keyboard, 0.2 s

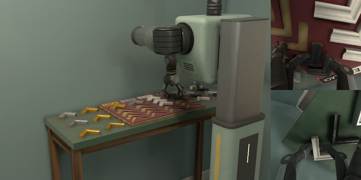R 415 614 2221, -8 100 -2, -19 -4 -98, 15, tips 0 -18 145, 23 103 129, 0 15 148, -23 102 129. L 212 602 1941, 6 99 14, -99 4 14, 24, tips 0 21 144, 23 -78 145, 0 -21 146, -23 -78 145. Base. Camera 636, 0 28 96, 100 1 0

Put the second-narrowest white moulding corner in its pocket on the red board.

R> x15 thumb 0 9 -5 index 0 -3 2 middle 0 -15 -8 ring 0 -3 3 L> r1 z8 thumb 0 3 0 middle 0 -2 0
